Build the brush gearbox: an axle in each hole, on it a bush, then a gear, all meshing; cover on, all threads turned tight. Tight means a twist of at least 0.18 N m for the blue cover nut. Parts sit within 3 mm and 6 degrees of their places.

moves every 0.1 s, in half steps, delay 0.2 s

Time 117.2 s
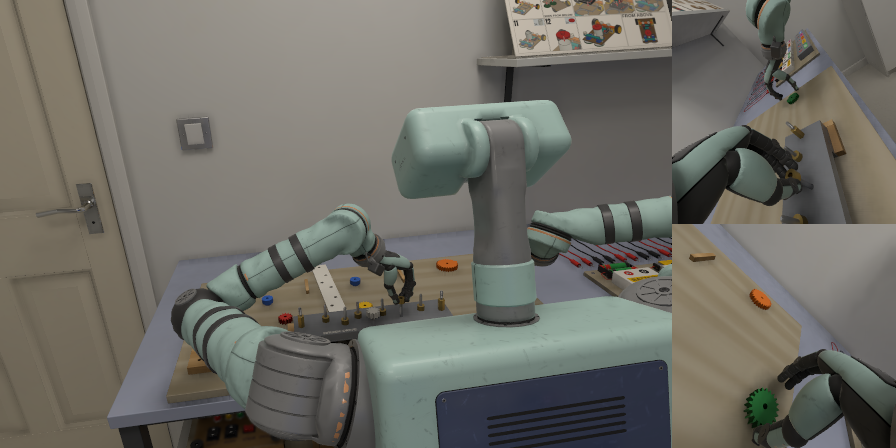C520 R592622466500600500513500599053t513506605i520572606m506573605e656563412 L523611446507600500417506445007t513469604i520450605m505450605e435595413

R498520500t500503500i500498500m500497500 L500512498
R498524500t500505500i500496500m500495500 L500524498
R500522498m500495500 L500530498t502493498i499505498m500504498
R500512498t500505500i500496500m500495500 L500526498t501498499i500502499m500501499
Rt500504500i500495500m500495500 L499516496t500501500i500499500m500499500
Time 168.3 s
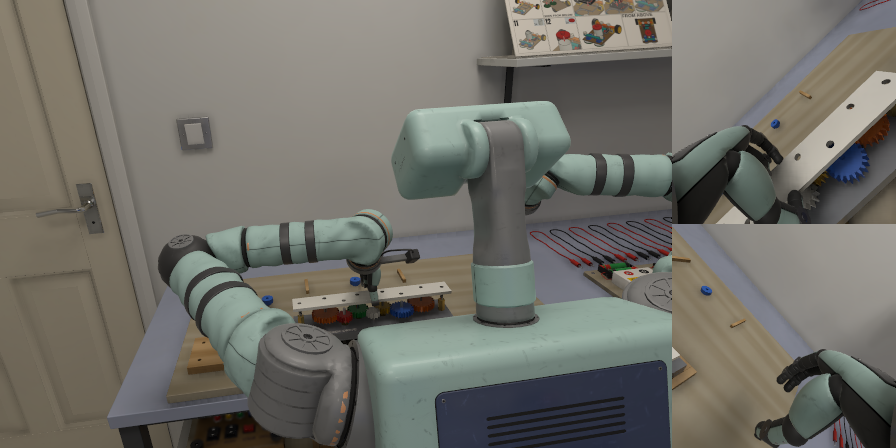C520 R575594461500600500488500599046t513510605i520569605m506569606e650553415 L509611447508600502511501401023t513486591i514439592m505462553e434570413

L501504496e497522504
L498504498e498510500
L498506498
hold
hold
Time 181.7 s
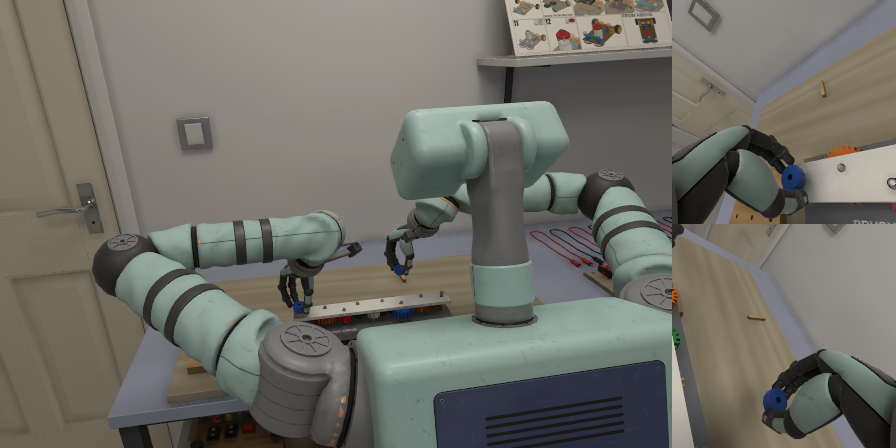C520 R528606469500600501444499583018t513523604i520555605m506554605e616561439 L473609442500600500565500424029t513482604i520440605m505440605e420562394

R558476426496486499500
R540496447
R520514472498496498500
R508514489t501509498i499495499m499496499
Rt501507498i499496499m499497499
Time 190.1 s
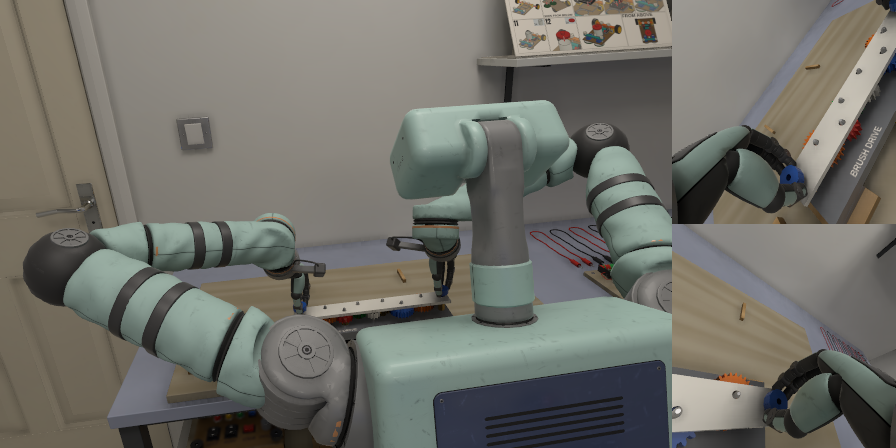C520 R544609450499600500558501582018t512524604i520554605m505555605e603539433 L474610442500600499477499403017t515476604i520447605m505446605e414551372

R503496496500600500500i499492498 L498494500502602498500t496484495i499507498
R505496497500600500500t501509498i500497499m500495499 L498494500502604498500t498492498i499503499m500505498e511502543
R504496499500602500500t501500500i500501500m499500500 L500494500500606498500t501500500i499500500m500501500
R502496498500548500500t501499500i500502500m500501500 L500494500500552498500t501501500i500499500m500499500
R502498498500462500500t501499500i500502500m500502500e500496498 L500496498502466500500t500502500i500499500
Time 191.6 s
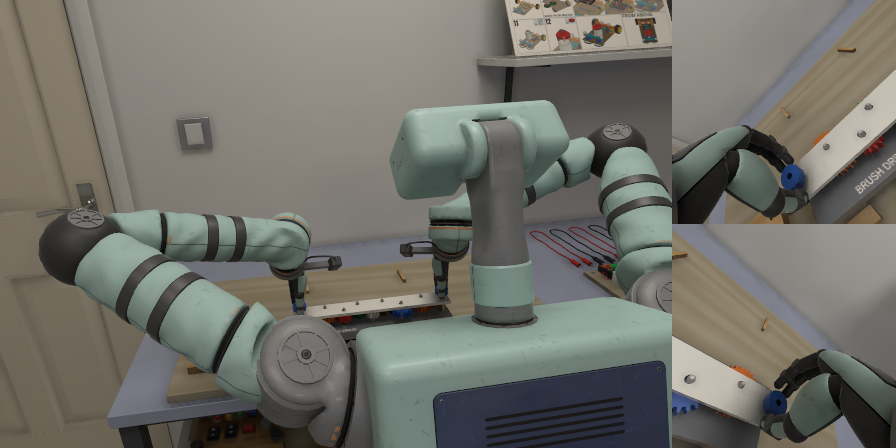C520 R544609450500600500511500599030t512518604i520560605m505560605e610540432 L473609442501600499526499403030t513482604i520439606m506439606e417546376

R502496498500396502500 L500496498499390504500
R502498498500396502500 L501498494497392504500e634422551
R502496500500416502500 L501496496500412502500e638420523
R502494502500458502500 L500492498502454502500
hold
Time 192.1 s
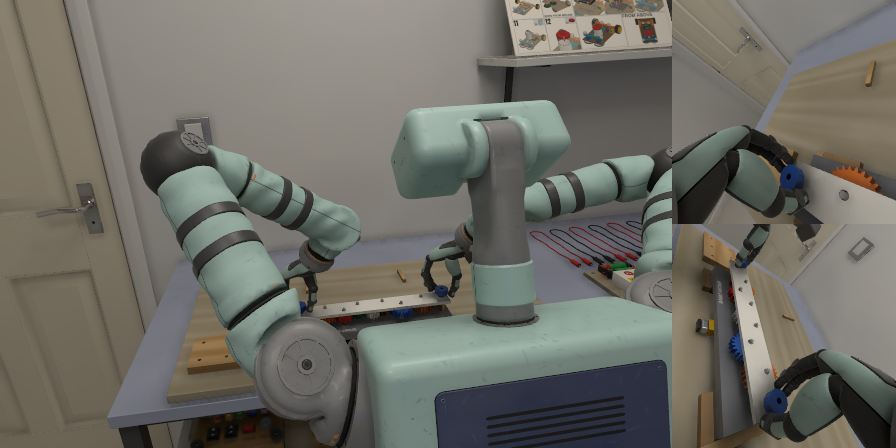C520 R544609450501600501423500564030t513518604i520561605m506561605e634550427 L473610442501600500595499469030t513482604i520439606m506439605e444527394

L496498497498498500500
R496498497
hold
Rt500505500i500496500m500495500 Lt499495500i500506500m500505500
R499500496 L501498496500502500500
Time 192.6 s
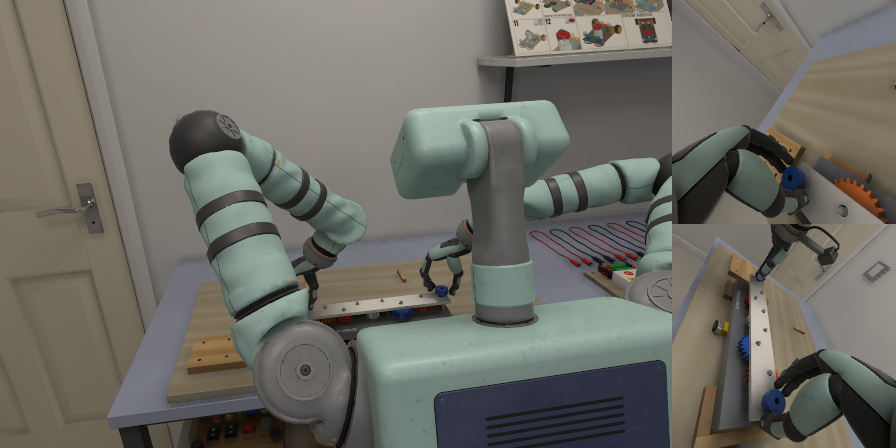C520 R544609450500600500417500555030t513518604i520561605m506561605e636551426 L473609442500600500598500482030t513482604i520439606m506439605e454521395

R497500495500502500500m500495500 L498500498500504500500t500495500i500506500m500505500
R497498495500504500500t500504500i500496500m500496500 Lt500499500i500501500m500501500
R498498498500522500500t500499500 L498498498500522500500t501494499i500503499m500503499e465520503
R500498498500560500500t501503499i499500500m500498499 L501500496500562500500t501486496i499506498m500506498e403558496
R498498498500590500500t502510497i499498499m499495497 L498498498500590498500t501482494i499510497m499509496e375580480
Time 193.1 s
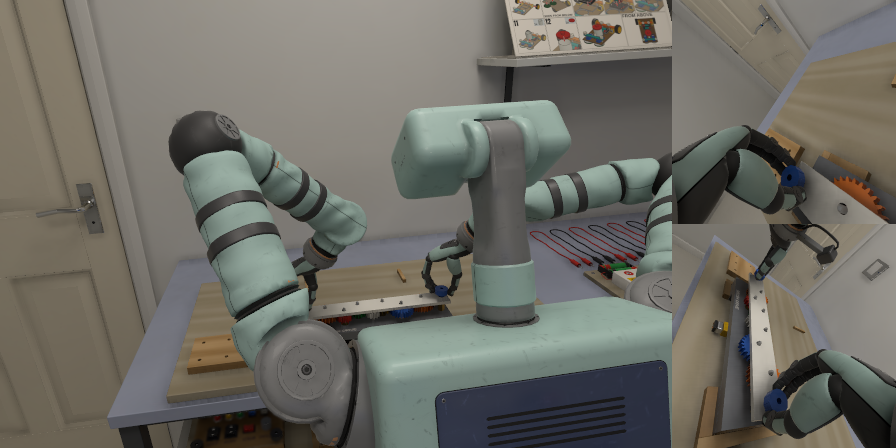C520 R544609450500600500419500559021t512522605i520556605m506555606e636551427 L473609442500600500597500478022t513478605i520444606m506444606e454521395

R496496497500602500500t502516495i499494498m499492496 L496498497502600498500
R498496498500606500500t502518495i499492498m499492497 L498498498502606498500t500483494i499510497m500510496
R498496500500608498500m500491497 L498496498500608500500m500509497
R498494500500608498500 L498496498500606500500
R500496498500606498500 L498498498500606500500
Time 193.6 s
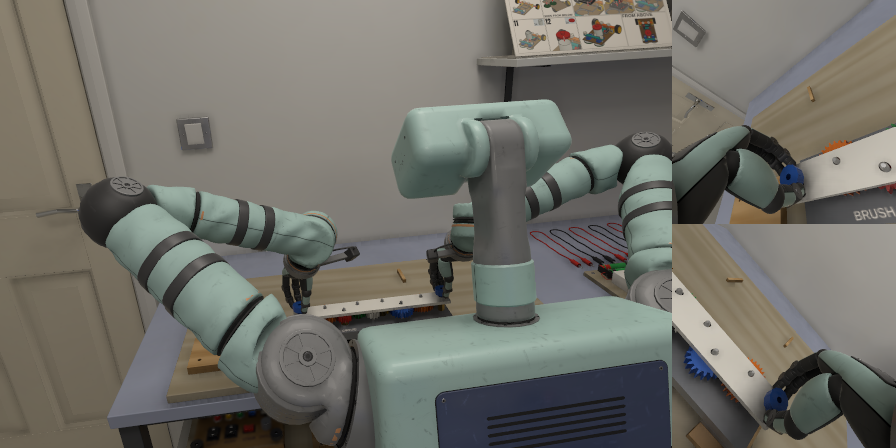C520 R544610450499600499493501600018t512524604i519555605m505554605e621544431 L473610442500600499545499411018t514475604i520446605m505445605e426539386

R500496498500606498500 L498498498500608498500
R500496498500604498500 L500498498500606498500
R500496498500602500500 L500496498500602498500
R500496498500602500500 L500496500500602498500
R500496498500602500500t502512497i500495499m500495498 L500496500500602498500t499490497i499507498m500507498
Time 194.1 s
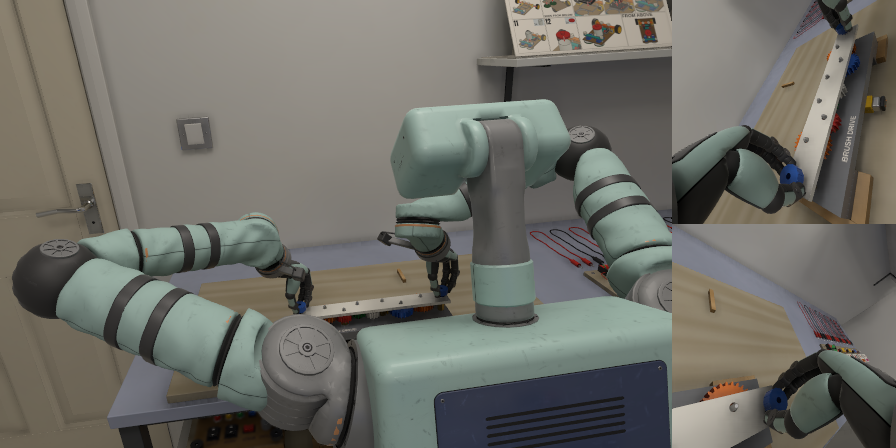C520 R544610450500600500580500560018t511524604i519555605m506554605e596540433 L473610442499600499450499414017t514475604i520445605m505445605e412553369

R500496498498604500500t501503500i500499500m500499500 L500496500500604498500t500498500i500502500m500502500e516500552
R502496498498580500500t500499500i500501500m500501500 L502496498500580498500t500501500i500499500m500499500
R502496498500500500500t500499500i499501500m500501500 L502496498500500498500t500502500
R501496496500426500500t500498500i500502500m500501500 L501498496500428500500t499502500i500499500m500498500
R501494494500400500500t501498500i500503500m500502500 L501496494500402500500t499502500i500498500m500498500
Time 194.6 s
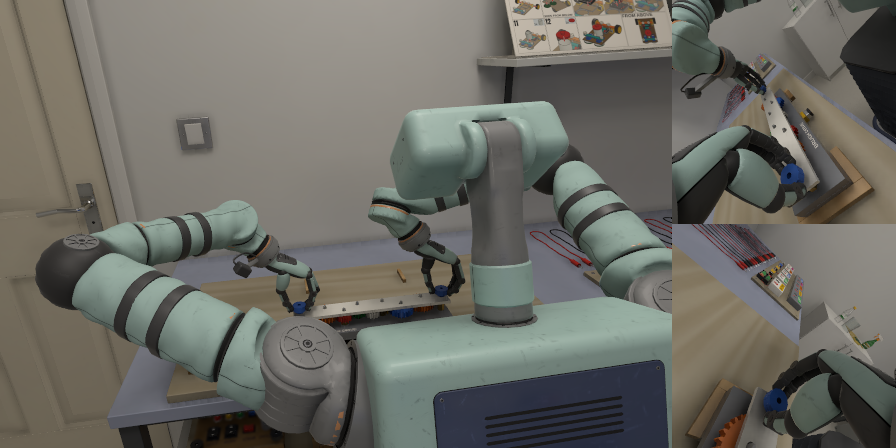C520 R544610450500600500599500484021t511522605i520556605m506556606e588547436 L473610442500600500403500475021t515476604i521444606m505443606e414554376

R503496496500398500500t500497500i500504500m500503500e537480491 L502496498500398500500t500503500i499497500m500497500
R502500500500398500500m500503499 L504498501500398500500i499498499m500498499
R502500502500398500500 L504496503500398500500m500499499
R502496498500398502500t501499500i500499500m500502500 L504494501502396500500t499502500e524466540
R503496496500396502500i500499500 L504494499502394500500
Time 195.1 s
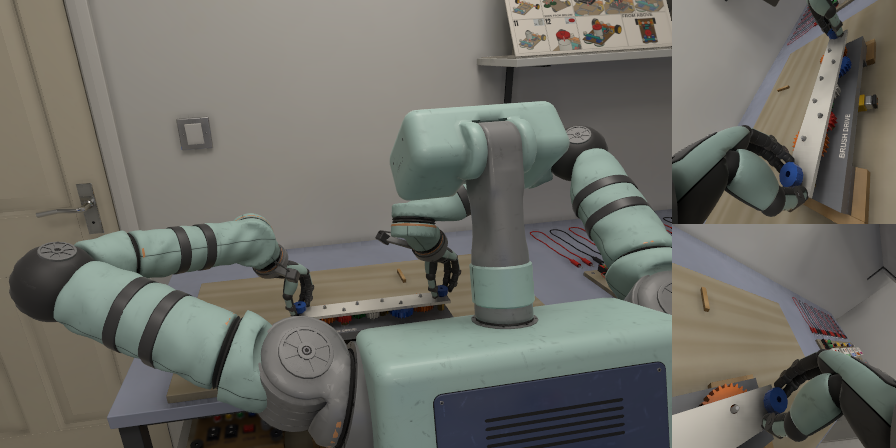C520 R544610450500600500571500570028t511519604i519561605m506559605e595540433 L473610441500600499461499408027t515479604i520440605m505439605e412553368

R505496497500396502500 L504494499502392500500
R504498499500396500500t501503500i501498500m500497500 L502498498500392502500t499498500i500501500m500502500e579430582
R502498500500396500500t501505500i501495500m500495500 L502498500500394502500t499496500i500503500m500504500
R502498498500396502500t501505500m500495500 L500496500500392502500
R502498498498394502500t500504500i500495500m500495500 L500496498500392502500t499497500i500503500m500504500e617434557
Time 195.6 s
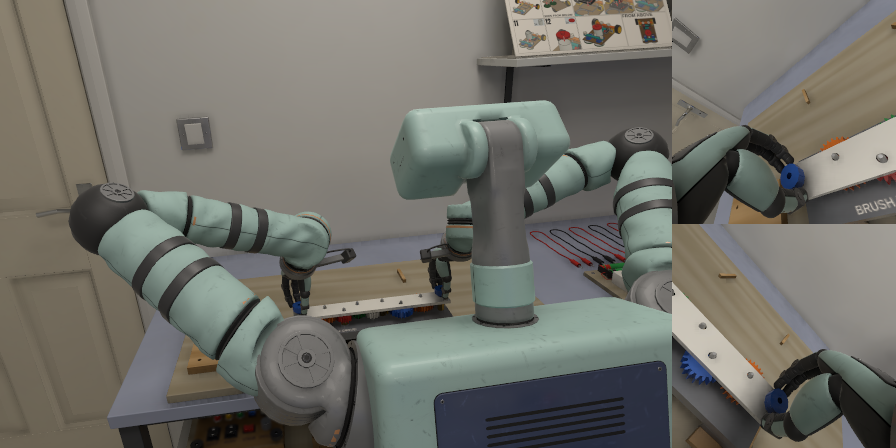C520 R544609450501600500479500598026t512520604i520559605m506559605e618542431 L473610442501600500556499417028t513480604i520440605m505440605e424540384

R502498500500410502500t500503499i499499499m500498499 L503496496499408504500t501502500i500503500m500504500e634422534
R502498500499486504500t501509497i499496498m499495497 L501496496500482502500e543474507
R500498498498564502500t501517495i499493498m499493497 L500494498500562500500i500503500m500499500e419552487
R494496499498600500500t500516495i499492498m499492497 L493498496498598500500t500496499i499500500m500502499
R494496499500610500500t500515495i498491498m500490497 L492498498500604500500t501488498i499504499m500506498
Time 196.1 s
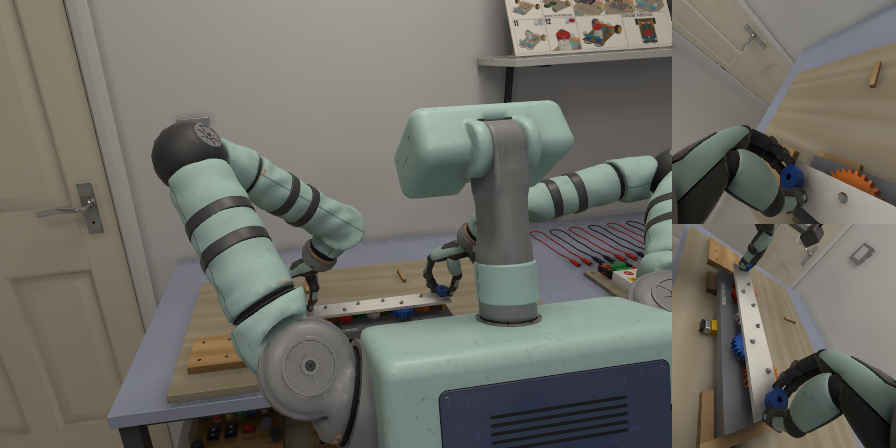C520 R545610450500600500431500573019t514525604i520556605m505557605e634550427 L474610442500600500591500458024t513480604i520444605m505444606e447525394

R500496500500610500500t502517495 L500496498500606500500t501481495i499506498m500508497
R502496500500610500500i499492498 L502496498500608500500t501482495i499507498m500507497
R502496500500610500500 L500496498500608498500t501483495i499509498m500507498
R502496498500610500500 L500496498500608498500
R503496496500606498500 L502498498500606498500i499510497m500508497
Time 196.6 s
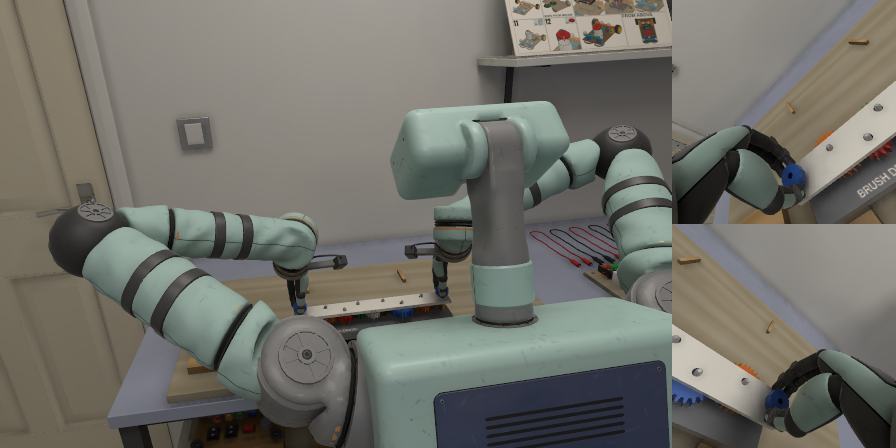C520 R544610450499600500524501597017t512525604i520554605m506556605e612541432 L473610442500600499515499401018t513476604i520444605m505447604e419545379

R503496496500604498500 L502496498500602498500i499511497
R503496496500602500500 L503496496500602498500
R503496496500600500500t502514495i498494498m499492497 L503498496500602498500t500487496i499509497m499507497
R503496496500602500500t501506498i499497499m500497499 L502496498500604498500t500494499i499504499m500503499
R503496496500598500500t500499500i500501500m500501500 L502496498500600498500t500501500i499500500m501500500e520498561
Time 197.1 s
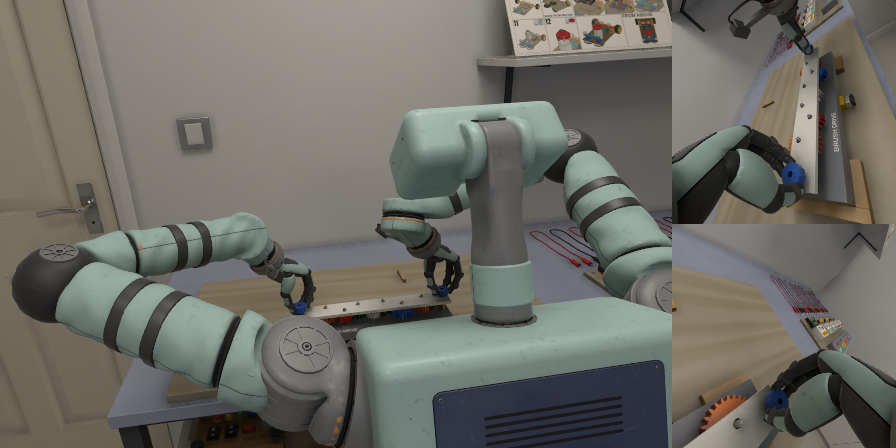C520 R544609450499600500595501532017t512525604i521554605m506556605e592541434 L473610442499600500426499433017t514475604i520444605m506447605e412554369

R501496496500532500500 L502496498500534498500i500499500m500499500
R501496496500448500500t500499500i500502500m500502500e501488494 L503496496500450500500t500502500i500499500m500499500
R501496494502404500500t500498500i500502500m500502500 L502496492500408500500t500502500i500498500m500498500
R503496496502396500500t500495500i500504500m500504500 L501496494500398498500t500504500i500497500m500497500
R502498500500398500500i500504500m500503500 L504498499500398500500t500503500i500497500m500499499
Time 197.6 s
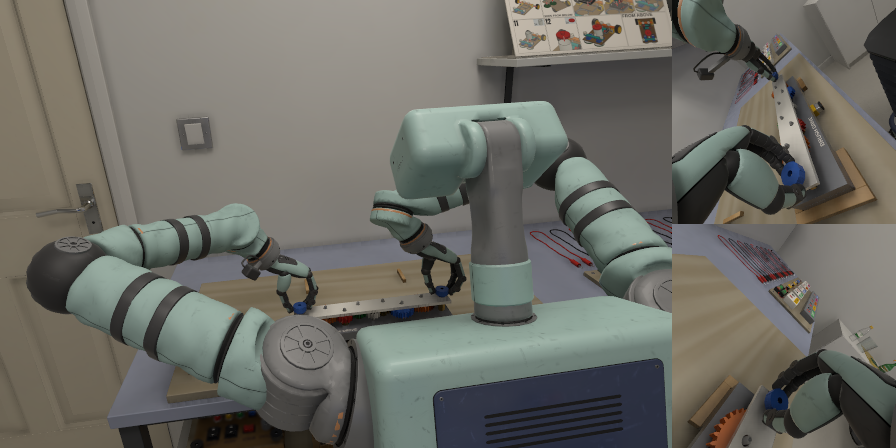C520 R544609450500600500599500511022t512523604i521557605m506558606e589544435 L473610442499600500413499451022t514477604i520441605m506444605e413554373

R502500500500400500500m500501500 L504498503500398500500
R502498500500398500500i499501500e564498495 L504496503500396500500i500500499
R502496498500396500500 L504494501502394500500t500501500i500501500m500499500e532460554
R504496499500396500500 L504494499502394500500t499502500
R504496499500396502500 L504494499502394500500e569436580
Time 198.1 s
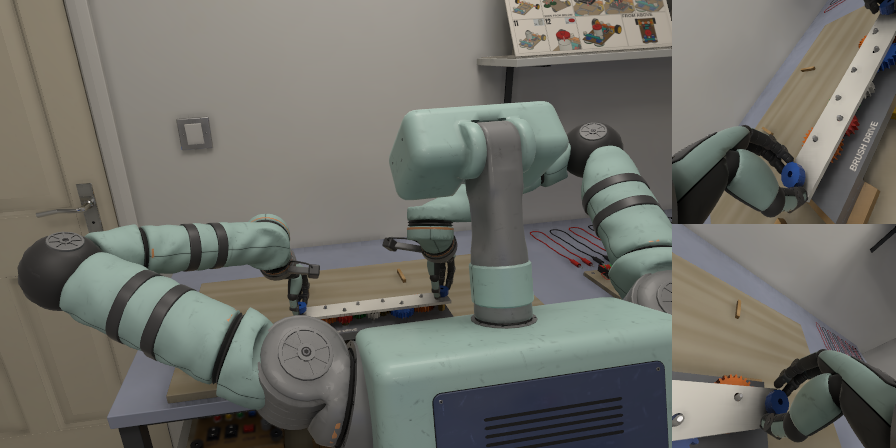C520 R544610450500600500546500589030t512518604i520561605m506561606e601539433 L473610442500600499491499400027t514480604i520439605m506441604e413551371

R503498496500396502500 L502498498500392502500
R502498498500394502500 L502496500500392502500m500499501
R502498498498394502500 L500496500500392502500e613432563
R502498498498396502500 L501498496497394504500e644416545
R502496500502424502500 L501496496497420504500e632426522
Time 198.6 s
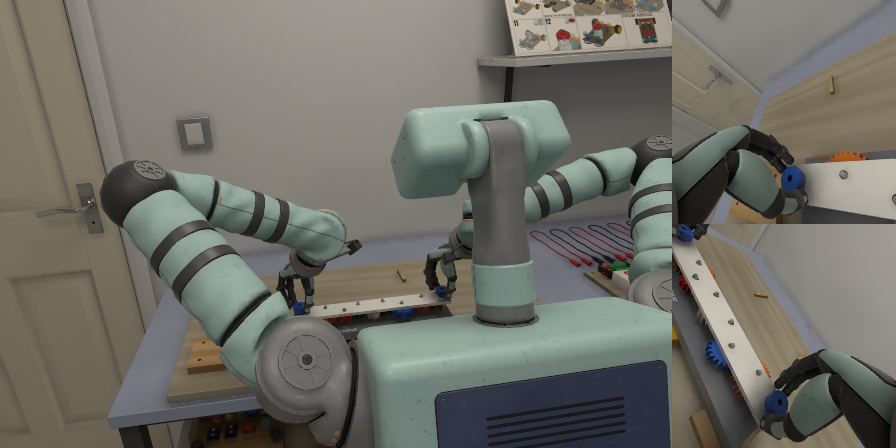C520 R544610450501600500449500586030t512518604i520561605m506561606e626546429 L473610442501600500580499439030t513481604i520439605m506440605e432535390

R500494502501466504500 L500490498502462502500
L498494498
hold
hold
hold
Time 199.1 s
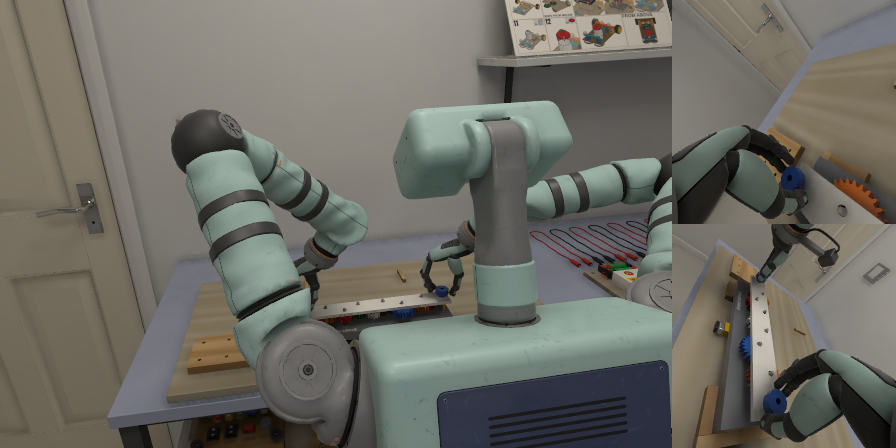C520 R544609450499600501416499555030t512518604i520561605m506561606e636551426 L473609442500600501598500482030t513481604i520439605m506439606e454521395

R502498498
R505500497
hold
hold
Rt500501500i500499500m500499500 Li500501500m500501500
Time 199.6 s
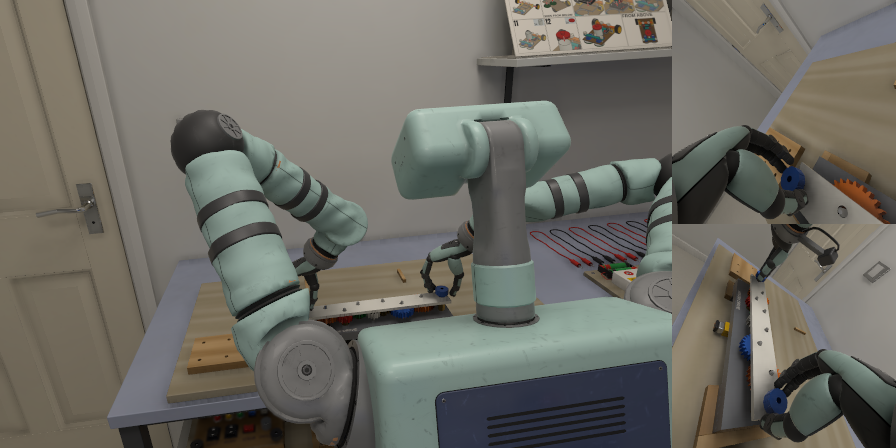C520 R545610450499600500417499555030t512518604i520561605m506561606e636551426 L473609442500600500598500481030t513482604i520439605m506439606e454521395

R498496500500502498500t500505500i500495500m500494500 L501498496t500496501i500505500m500506500
R498494500 L501498496500502500500i500505500
R498494498500504500500t500505500i500495500m500494500 L501496496500504500500t500496500i500506500m500506500
R498496498500510502500t501500500i500499500m500499500 L501496496500510500500t500498500i500501500m500501500
R500498498500544500500t501505499i500498500m500498499 L500498498498544500500t500494498i499502499m499502498e433536498
R500498498500580498500t501510498i500496499m500496498 L498500498498582498500t500489497i499504498m499505497e375578490
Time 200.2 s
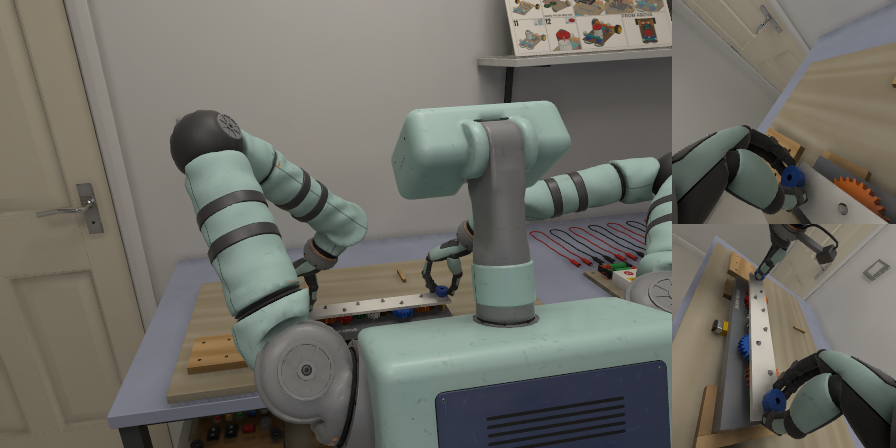C520 R544609450500600500418500557021t512522605i520556605m506555606e636551426 L473609442500600500598500480022t513479605i520444606m506445606e454521395

R495496497500598500500t501512497i499494498m499494497 L496498499500600498500t501486496i499507498m500507497e367588470
R496496497500604500500t502512497i499494498 L496496497502604498500t501486496i499508498m500508497
R498496498500606500500t504515495i499494498m500494497 L498496498502604498500t501484495i499508498
R498496498500606498500t504517495i499494498m500494498 L500496498502606500500
R500496498500606498500t504517494i499493498m500493497 L500496498500606500500t501483494i499510497m500509497
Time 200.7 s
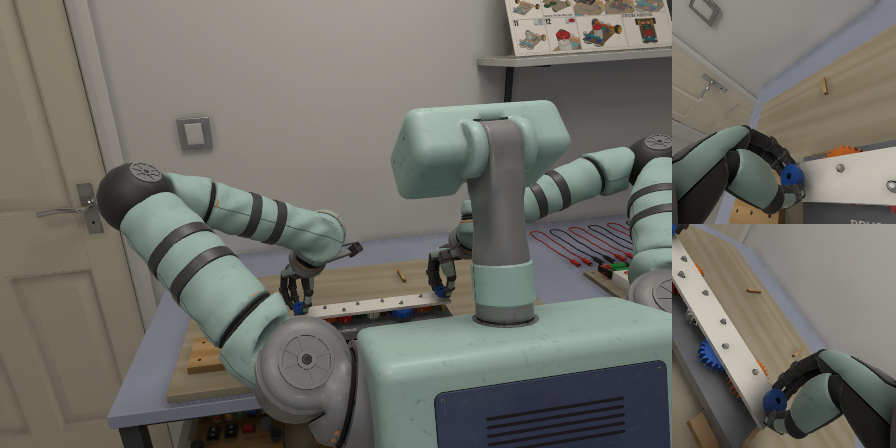C520 R545610450499600499474501597018t511523604i520554605m505554605e623544430 L473610442500600499560499420018t513476604i520444605m505446605e428538387

R500494498500606498500 L500498498500606498500
R500496498500606498500 L502498498500606498500
R500496498500602500500 L502496498500602500500
R500494500500600500500 L502496498500602498500
R502494500500602500500t504514496i499494498m500494498 L502496498498602498500t501487496i499509498m500508497
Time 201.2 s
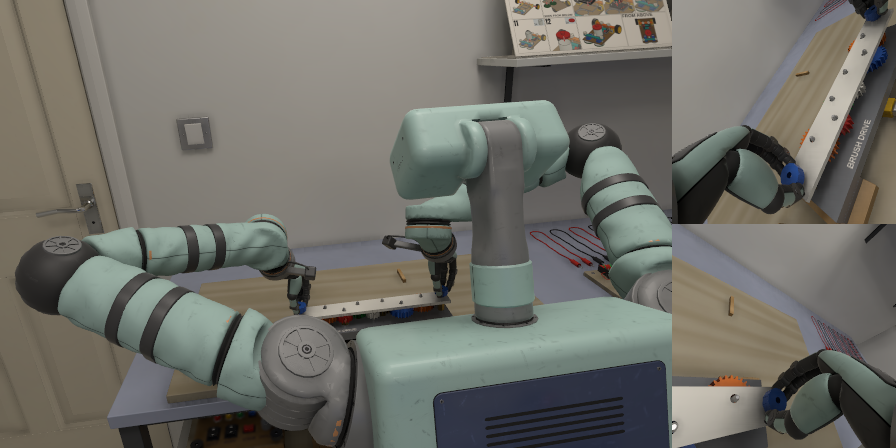C520 R544610450500600500568500574017t511524604i520555605m505554605e598540433 L473610441499600500465499406018t513475604i520444605m505446605e412553369

R502496498500604500500t502506498i500497499m500498499 L502496498498602500500t500494499i499504499m500503499e514496548
R502496498498598500500t501500500i500501500m500501500 L505496497498600500500t500501500i499500500m500500499
R502496498498532500500t500499500i500502500 L505496497498536498500t500502500i500499500m500499500
R502496498500450500500t501499500i500502500m500502500e501488494 L503498496498450498500t500502500i500499500m500499500
R501494496500408502500t501499500i500503500m500502500 L501496494500406500500t500502500i500498500m500498500
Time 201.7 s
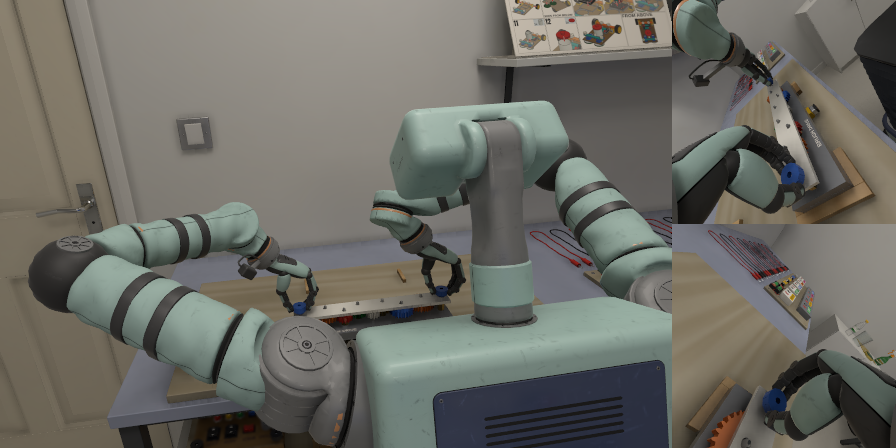C520 R544610450500600500599500488019t510522604i520555605m505554605e588546436 L473610442499600500403499474020t514475604i520443605m506444605e414554376

R501494496500398502500t501497500i500504500m500503500 L503494495502398500500t500503500i500497500m500497500
R502498498500398500500 L505496497500398500500
R502500500500400500500t500498500 L504498501500398500500i500498499
R502498500500400500500t501499500m500502500 L504498503500396500500i500500499
R504496499500398500500e580508497 L504496501502394500500t500501500i500501500m500499500e534458554
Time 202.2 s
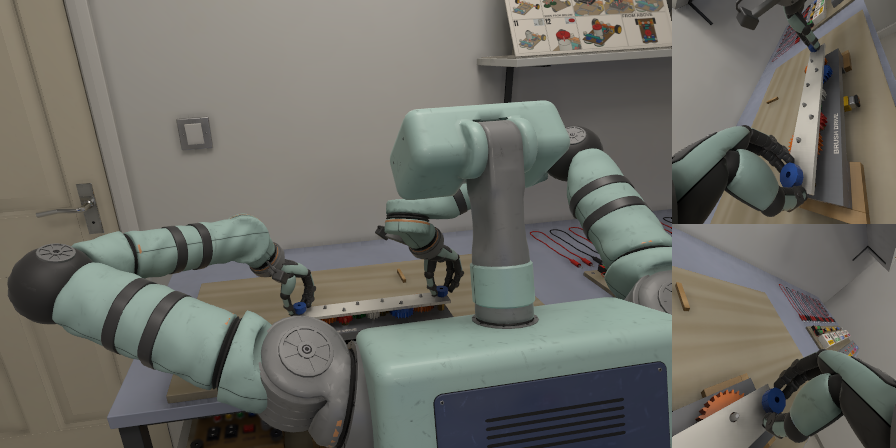C520 R544609450500600500581500558026t511520604i520560605m505558605e594540433 L473610441500600500446499416027t513479604i520439606m506440606e412553368

R505496497500396500500 L504494499502394500500t499502501
R502498498500396502500i500501500 L504494499500394502500t499501501i500499501m500501500
R502498498500396502500t501504500i500496500m500495500 L502496498500394502500t499496500i500504500m500505500e589428582
R502498498500396502500 L500496500500392502500t500494500i500505500
R502498498498396502500 L500496498499392504500t500494500i500506500m500505500
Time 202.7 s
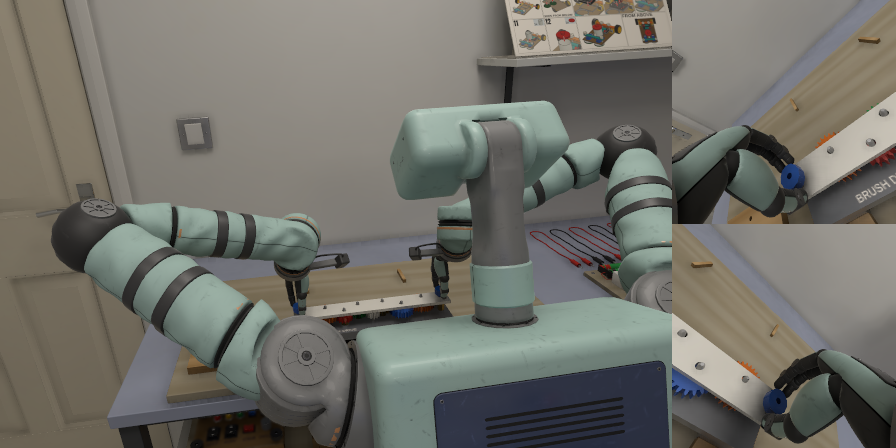C520 R544609450500600500496500600028t512519604i520560605m505560605e616542431 L473610441501600500541499409029t513481605i520439605m506440605e422542382

R502498498498396502500t500503500i500496500m500501500 L503498496497394504500t500499500i500501500m500501500e642420546
R502496500500452502500t500498501i500498501m500499500 L500496498500448502500t501494498i499502499m500502499
R500496500500538502500t500505499i500498500m500496499 L500494498500534502500t502487496i499505498m499506497e462524494
R495496497498590500500t501512497i499494498m500492498 L495496495500590500500t503482494i499508498m499510496e389572475
R493496496500606500500t502517495i498491497m500491497 L493496496500604498500t502485495i499510497
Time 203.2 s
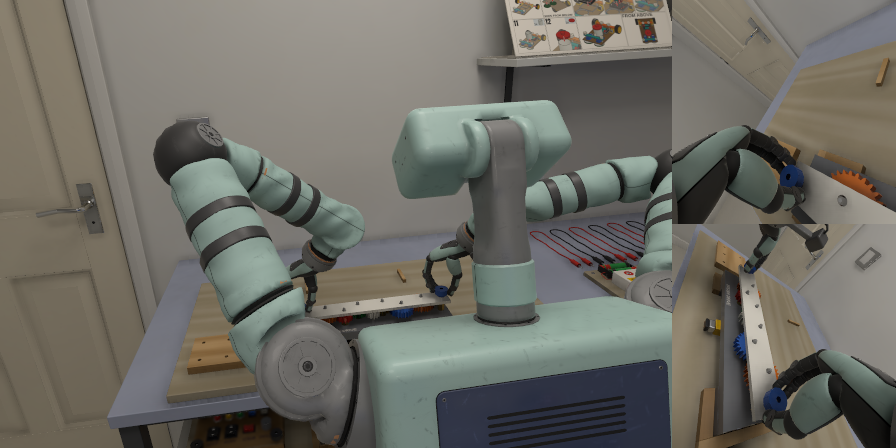C520 R545610450500600500424500564022t513523604i520557606m505557605e635550427 L474610442500600500595500469021t511477605i520444605m506443606e448524394

R498494498502608500500t503516495 L496496497500606500500t501484495m500509497
R500494500502608500500t504518494i499492498m500490496 L500496498500606500500i498510498
R500496500500608500500 L502496498500606500500t500483495
R500494498500608498500 L500496498500608500500i498510497
R500494498500606498500 L500496498500608500500
